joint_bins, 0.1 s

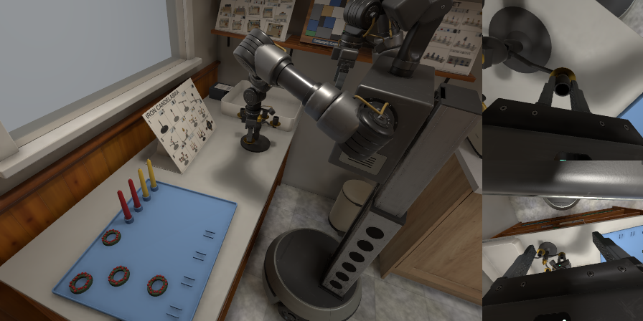R joints 153 3 -83 124 -47 52 -138, 209 14 462, 0 0 -100, -26 97 0, 110. L joints 109 -6 -132 92 -46 17 -146, 508 20 123, 0 0 -100, -44 90 0, 28. Torso joints 765. Base. Camera 73 863 766, 37 -67 -64, -84 -54 8

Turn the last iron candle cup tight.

128 128 128 128 128 128 128 255 128 128 128 128 128 128 128 42 128 128 128 128
